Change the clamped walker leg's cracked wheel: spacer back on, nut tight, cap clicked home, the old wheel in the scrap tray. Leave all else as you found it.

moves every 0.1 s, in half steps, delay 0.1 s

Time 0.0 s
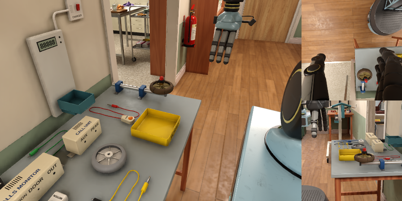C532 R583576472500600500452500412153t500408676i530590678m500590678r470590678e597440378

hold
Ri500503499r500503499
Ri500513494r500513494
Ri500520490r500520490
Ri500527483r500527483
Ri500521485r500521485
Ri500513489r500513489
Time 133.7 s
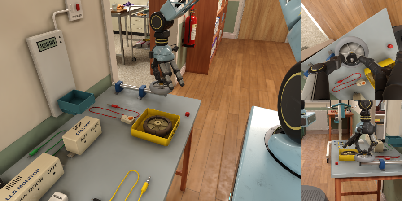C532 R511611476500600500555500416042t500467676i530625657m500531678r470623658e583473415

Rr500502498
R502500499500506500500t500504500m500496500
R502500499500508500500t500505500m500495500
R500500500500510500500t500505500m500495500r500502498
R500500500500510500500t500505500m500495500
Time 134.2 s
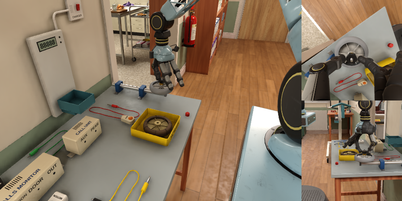C532 R512611476500600500551500414033t500471676i530625657m500527678r470622659e582473415

R500500500500510500500t500505500m500495500
R500500500500512500500t500505500m500499500
R500500500500522500500t500506498i500498502m500490497r500502498
R500500500500538500500t500513495i500493506m500479492r500498502
R502500499500564500500t500518492i500493506m500470487r500494505
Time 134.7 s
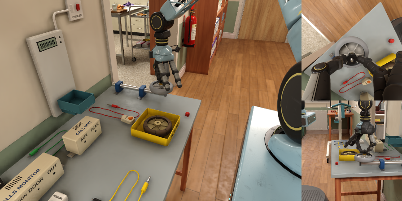C532 R512611476500600500535500406027t500474676i530622659m500524678r470621661e580471414

R500500500500588500500t500518493i500492506m500472488r500492506
R502500499501600497500t500518493i500492506m500471488r500492506
R502498499501604497500i500492506r500494504
R499498498502606499500i500492505r500498501
R502500499500608500500i500492505
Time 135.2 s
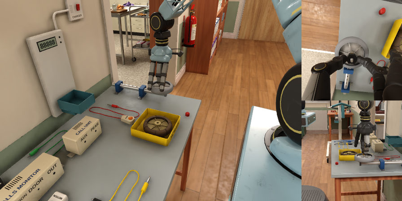C532 R512611476500600500454500411026t500475675i530610668m500523677r470606672e569466410

R502500499500608500500i500492505r500502498
R500500500499608498500i500492505
R501498497501608497500
R500500500501608497500
R502500499502608499500
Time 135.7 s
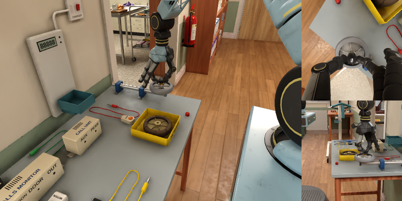C532 R512611476500600500401500485026t500475675i530600675m500523677r470602674e556462405

R502500499500608500500e458492483
R501500497500610500500
R499500498499610498500
R499500498501608497500
R500500500501608497500
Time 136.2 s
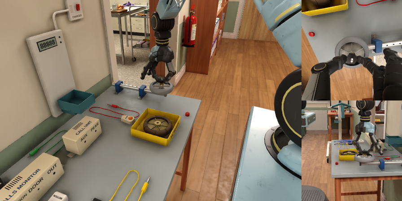C532 R512611476500600500430500572026t500475675i530600675m500523677r470602674e545461401

R499500498500608500500
R499500498500608500500
R500500500500608500500
R500500500499608498500
R500500500499608498500
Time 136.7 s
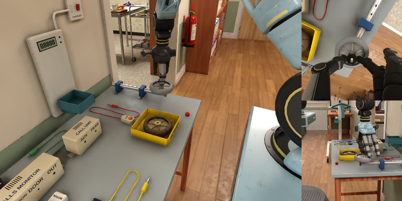C532 R512611476500600499517501599026t500475675i530600675m500523677r470602674e532461396

R500500500501608497500
R500500500502610499500
R500500500502610499500
R500500500500608500500
R500500500500608500500e457514485
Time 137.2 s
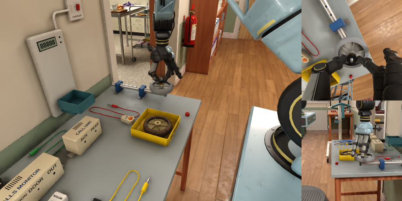C532 R512612476500600500590500543026t500475675i530600675m500523677r470602674e519464391

R500500500500608500500
R500500500500608500500
R500500500499606498500
R500500500500604500500
R500500500502604499500
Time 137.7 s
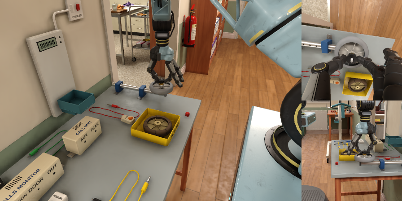C532 R512612476500600499589500454026t500475675i530600675m500523677r470602674e508469387

R500500500502604499500
R500500500499602498500
R500500500500598500500
R500500500500568500500
hold
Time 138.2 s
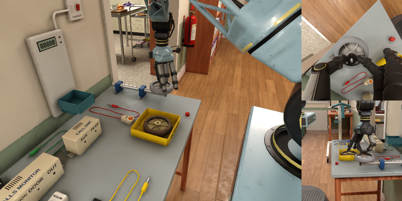C532 R512612476500600500527500404026t500475675i530600675m500523677r470602674e498475383

R502500499500506500500
hold
hold
R500500500500496500500t500511496m500483494r500504498
R500500500500492500500t500502499m500497499r500501500
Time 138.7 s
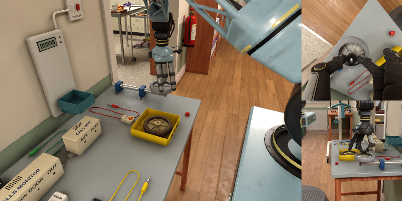C532 R512612476500600500525500403026t500474675i530600675m500523677r470602674e498475383

R500500500500488500500t500499500m500501500
R500500500500486500500
R500500500500476500500t500499500
R500500500500462500500m500501500
R500500500500436500500t500496500i500505497m500504500r500506497
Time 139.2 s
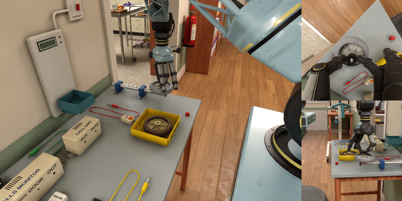C532 R512612476500600500542500409030t500472675i530600675m500525678r470601675e500474384

R500500500500414500500t500494500i500514491m500506500r500513491
R502498499500400500500i500518488r500517488
R501498497500396500500t500497500i500515489m500502500r500512491
R500498500500394500500i500512491r500511491
R500500500498394501500r500508493
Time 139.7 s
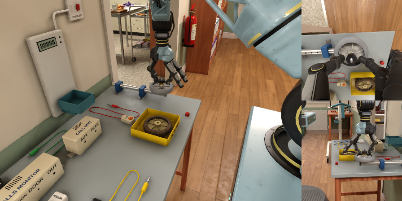C532 R512612476500600500595500470041t500467676i530620661m500531678r470618663e510468388

R500500500498394501500i500505496
R500500500499394503500
R500498500501394502500r500502499
R500498500500392500500
R499500498500392500500
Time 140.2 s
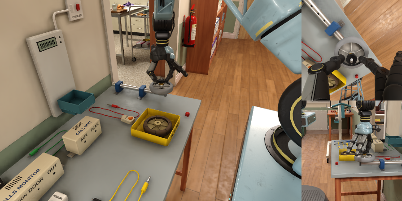C532 R512612476500600500581500559041t500467676i530624657m500531678r470625657e522463392

R500500500498390501500
R502500499498390501500
R502498499498390501500
R499500498499390503500
R500500500501390502500
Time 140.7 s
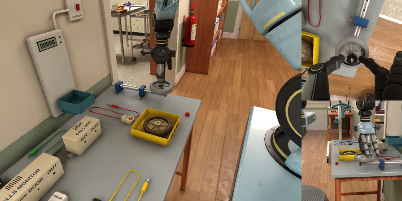C532 R512612476500600500498500600041t500467676i530624657m500531678r470625657e534461397

R501500502500390500500
R500498500500388500500
R500500500498388501500
R502500499498390501500
R500500500498390501500
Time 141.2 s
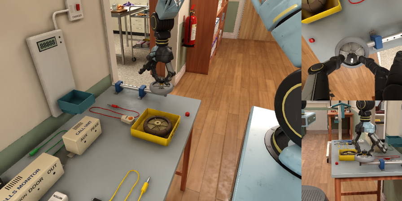C532 R512612476500600500416500555041t500467676i530624657m500531678r470625657e547461402

R500500500500390500500
R500500500498390501500
R500500500498390501500
R500500500498392501500e559512520
R500500500501394502500
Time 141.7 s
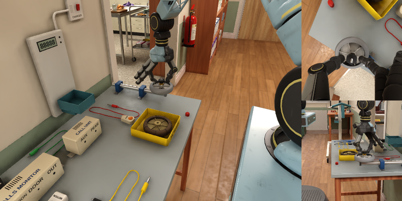C532 R512611476501600499407500463041t500467676i530624657m500531678r470625657e559463407

R500500500501396502500
R500500500498394501500
R500500500498394501500
R500500500498394501500
R499500498500396500500
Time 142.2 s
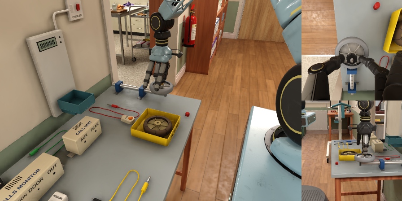C532 R512611476500600499474499404041t500467676i530624657m500531678r470625657e572467411

R500500500501398502500
R500500500499400503500
R500500500498400501500
R498500501500410500500
R499500498500446500500
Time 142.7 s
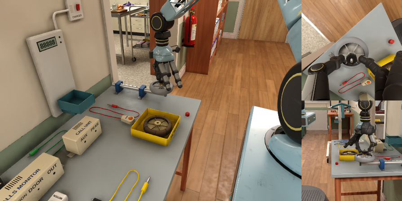C532 R512611476500600500556500417041t500467676i530624657m500531678r470625657e582473415

R502500499500480500500
hold
hold
R499500498500506500500
R499498498500508500500t500503500m500496500
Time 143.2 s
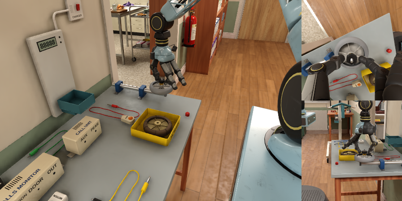C532 R512611476500600500563500422041t500467676i530624657m500531678r470625657e583474416

R497498499500508500500t500504500e504502500
R500498500500508500500t500504500m500496500e504502500
R500500500500510500500t500504500m500496500
R497500499500514500500t500504500m500496500
R497500499500522500500t500504500m500496500
